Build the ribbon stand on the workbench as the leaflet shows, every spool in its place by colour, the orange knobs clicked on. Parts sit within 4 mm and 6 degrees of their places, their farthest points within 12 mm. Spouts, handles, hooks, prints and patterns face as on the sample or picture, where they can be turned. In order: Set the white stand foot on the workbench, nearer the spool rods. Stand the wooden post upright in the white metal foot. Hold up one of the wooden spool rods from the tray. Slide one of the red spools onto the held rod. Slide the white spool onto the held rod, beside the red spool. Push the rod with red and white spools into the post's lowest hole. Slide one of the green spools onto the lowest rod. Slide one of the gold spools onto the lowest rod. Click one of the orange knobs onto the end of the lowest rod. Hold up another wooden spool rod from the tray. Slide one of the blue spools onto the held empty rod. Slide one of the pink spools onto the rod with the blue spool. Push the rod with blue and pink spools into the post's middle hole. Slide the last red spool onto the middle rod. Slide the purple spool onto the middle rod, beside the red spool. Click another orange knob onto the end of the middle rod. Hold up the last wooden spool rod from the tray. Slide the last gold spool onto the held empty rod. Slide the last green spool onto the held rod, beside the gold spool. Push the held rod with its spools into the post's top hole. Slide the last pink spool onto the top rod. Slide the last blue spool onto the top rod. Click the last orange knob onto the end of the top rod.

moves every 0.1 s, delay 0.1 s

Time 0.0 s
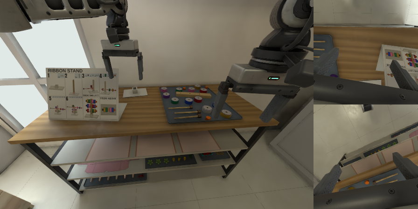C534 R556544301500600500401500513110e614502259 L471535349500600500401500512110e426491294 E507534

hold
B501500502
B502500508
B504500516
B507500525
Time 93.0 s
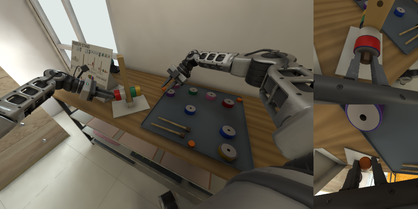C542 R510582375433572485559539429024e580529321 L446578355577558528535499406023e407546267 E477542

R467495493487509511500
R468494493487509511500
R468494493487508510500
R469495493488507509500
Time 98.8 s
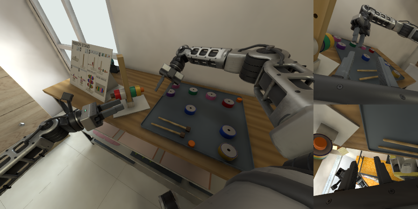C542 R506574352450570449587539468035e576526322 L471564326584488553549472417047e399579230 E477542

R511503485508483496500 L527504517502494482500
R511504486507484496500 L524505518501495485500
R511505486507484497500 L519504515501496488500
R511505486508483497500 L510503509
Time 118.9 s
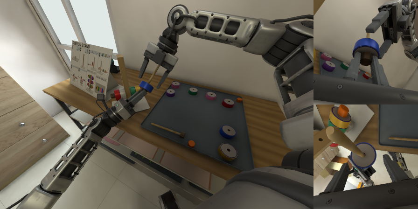C542 R495551342455588486586538467072e584513317 L489560340573465559546461420023e422590241 E477542

R549508492509509491500
R553517496509509489500
R554520500510510488500
R554521505510510488500
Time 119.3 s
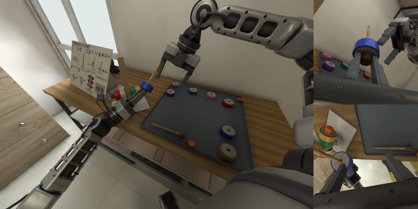C542 R515552339466594502586532461084e598514308 L489560340573465559546461420023e422590241 E477542

R553522510510509488500
R552523515510509487500
R551523518510509486500
R549523522510509486500
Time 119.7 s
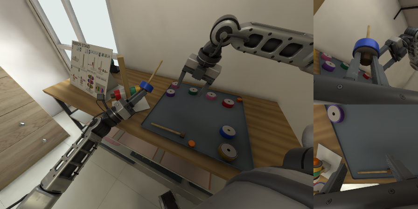C542 R538562343484597520585524453084e610521298 L489560340573465559546461420023e422590241 E477542

R547523525510508486500
R545524528510507486500
R544524531509507486500
R542523533509506486500e499501499
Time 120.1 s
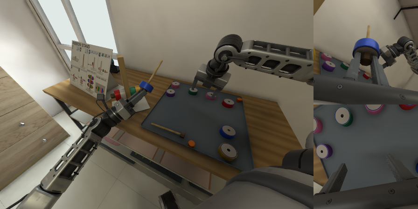C542 R558572353507593535583514446084e614525293 L489560340573465559546461420023e422590241 E477542

R540523534509505487500
R538522537509505487500
R535522537508505487500
R529519533507503489500
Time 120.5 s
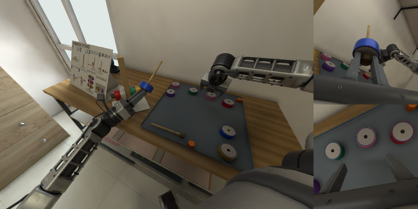C542 R576582368528585545580505440084e613526294 L489560340573465559546461420023e422590241 E477542

R522514527506502492500
R512508516503501495500
hold
hold
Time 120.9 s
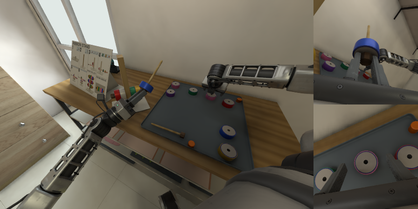C542 R586589379541577550578499438084e610527299 L489560340573465559546461420023e422590241 E477542

hold
hold
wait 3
R500505501
R501511502
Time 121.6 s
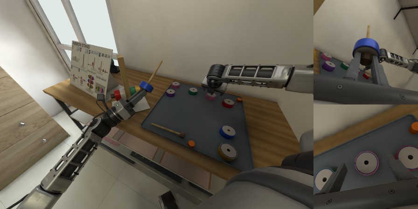C542 R586589379540577550578499438084e610527299 L489560340573465559546461420023e422590241 E477542

R501516503
R502518503e494499505
R502516503
R501512502
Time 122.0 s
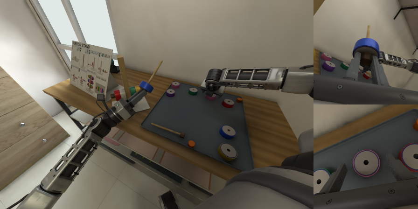C542 R587595380541577550578499438084e608527301 L489560340573465559546461420023e422590241 E477542

R501507500
hold
R500500500
R500500500500500500460
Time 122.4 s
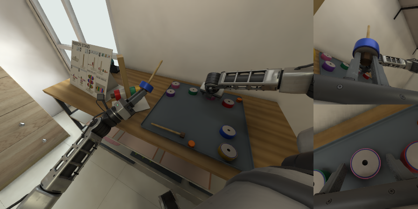C542 R587598380540577550578499438084e607528302 L489560340573465559546461420023e422590241 E477542

R500500500500500500460
R500500500500500500460
R500500500500500500490
R500500500500500500490
R500500500500500500490
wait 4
R500490500
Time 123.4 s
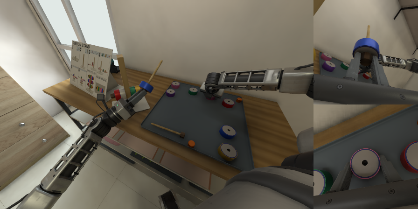C542 R587598380540577550578499438056e607528302 L489560340573465559546461420023e422590241 E477542

R498479500500500501500
R491470499498500503500
R482467497495498504500
R470466495491496507500
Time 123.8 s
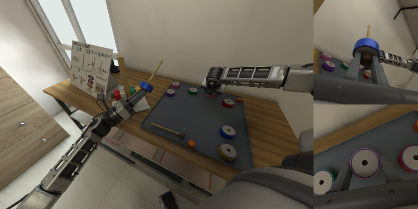C542 R585590380539578549578500438056e608526300 L489560340573465559546461420023e422590241 E477542

R461467494489495509500
R456467493488494511500
R454468493488493513500
R454469493489492514500e487484510
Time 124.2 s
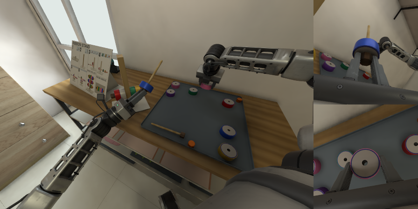C542 R570576378525589539582502443056e605522303 L489560340573465559546461420023e422590241 E477542

R455469493491491514500
R457468493492490514500
R458469493492489515500
R458470493493489515500
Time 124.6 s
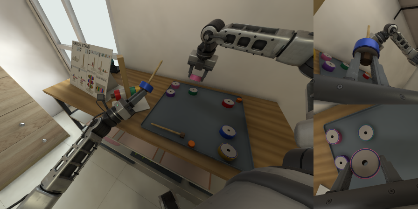C542 R548561374498597526589513456056e598515309 L489560340573465559546461420023e422590241 E477542

R459471494495489515500
R460471494496489515500
R461472494497488515500
R462472494498488515500
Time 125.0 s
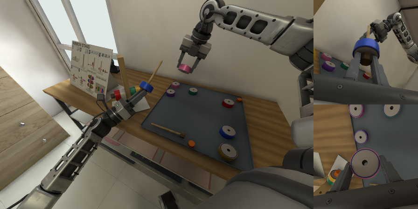C542 R531548371473595516590531469056e593513312 L489560340573465559546461420023e422590241 E477542

R463472494498488515500
R465474494498489515500e488495506
R468479494499490513500e490496504
R476487493500493509500
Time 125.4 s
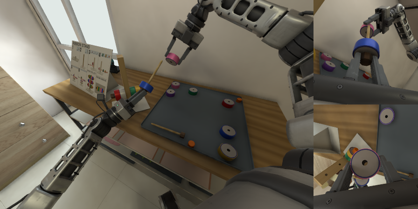C542 R515536369451587507585549483056e588511314 L489560340573465559546461420023e422590241 E477542

R484495493500496506500
R491499495
hold
hold
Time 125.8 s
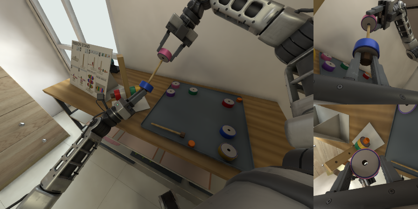C542 R509534366445583504582555487056e587511315 L489560340573465559546461420023e421590241 E477542

hold
hold
hold
R501501500
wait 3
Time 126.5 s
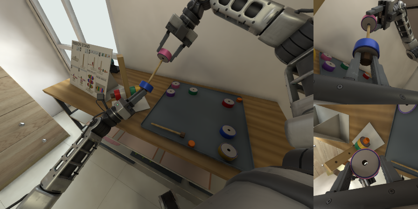C542 R509534366445583504582555487056e587511315 L489560340573465559546461420023e421590241 E477542

R499501498
R498503495
R495506493501500499500
R493509491
R489513487
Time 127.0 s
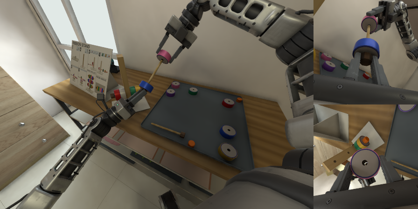C542 R508536364446584505583555488056e588512315 L489560340573465559546461420023e421590241 E477542

R486517483
R484520481
R482521479
R482522478
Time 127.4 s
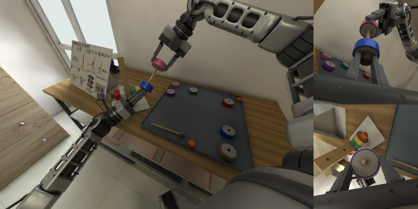C542 R503542358446584505583555488056e589514314 L489560340573465559546461420023e421590241 E477542

R483521479
R486518483
R488514486
R493508492
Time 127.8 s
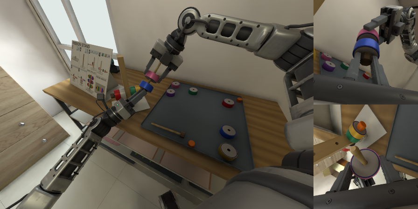C542 R496551349446584505583555488056e589516315 L489560340573465559546461420023e421590241 E477542

hold
hold
hold
hold
R500500500500500500516
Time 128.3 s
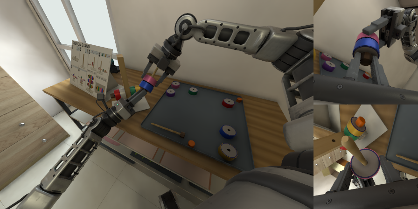C542 R494553347446584505583555488056e589516315 L489560340573465559546461420023e421590241 E477542

hold
hold
hold
R501498499
R506490496
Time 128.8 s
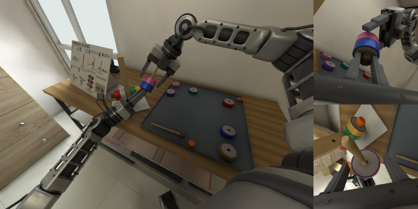C542 R494553347446584505583555488072e589516315 L489560340573465559546461420023e421590241 E477542

R513482494
R522480494501502498500
R530486496501504496512
R538499501503507493500e521498484
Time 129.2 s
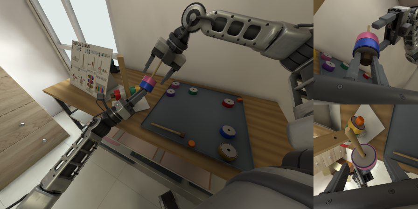C542 R499547345447584506583554487072e593515312 L489560340573465559546461420023e421590241 E477542

R543512506504510490500e522501483 L498499499
R547520508504512489500 L490497492501501503500
R548522509504513488500 L481494484502502508500
R548522510504513488500 L471492477504503513500
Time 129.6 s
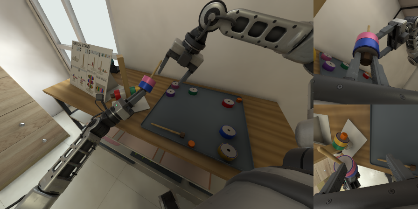C542 R517551347459590517587544478084e602516305 L487560339574466559546462420023e419589240 E477542

R548522510504513488500 L464491475504503515500
R549522509505513488500 L460492478504504516500
R549522508505513488500 L459494483504504517500
R549522508504513488500 L458495489505504517500
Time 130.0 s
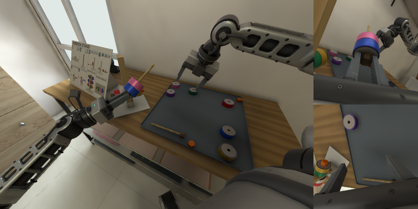C542 R538560351480593529588531463084e610521298 L472556329582480554549477416023e400579234 E477542

R549522509504513488500 L457497494505504517500
R549521509504513487500 L457499501504504517500
R549521508505513487500 L457500506504504518500e485473505
R549521508505513488500 L457502512504504518500e490475512
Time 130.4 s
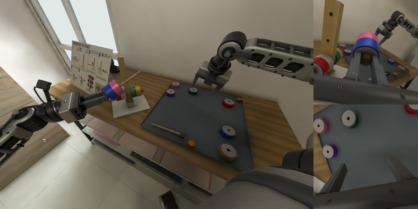C542 R562571355506593537583516446084e616527290 L452555326588501547547497412023e388564231 E477542

R549521508504513488500 L456504518504504517500e496478518
R549520508504513488500 L457506524504503517500
R549520507505513488500 L459507528504503516500
R548520507505513488500 L465508529504503515500
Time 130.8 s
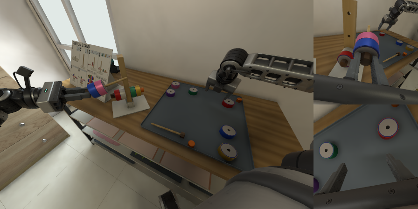C542 R583580359529587540573506432084e618529286 L433557335588521543541514410023e388555242 E477542

R547519507504512488500 L472507529503502513500
R540516506504510490500 L484505523502501509500
R531512504503508493500 L495503516501501505500
R517506502502505496500 L499502508
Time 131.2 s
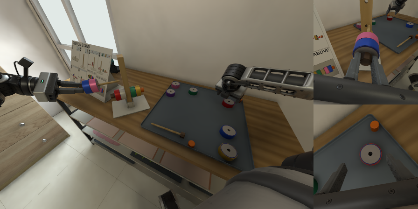C542 R600587361547579539563501422084e619530285 L423559344585533541535524409023e392549252 E477542

R505502500 L500501503
hold
hold
hold
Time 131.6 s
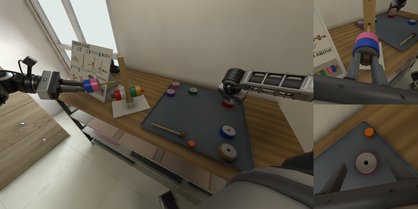C542 R604588361552577538559500419084e619530285 L423560347584535541534524409023e394548254 E477542

hold
hold
R499499501
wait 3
R501506500 L503499501
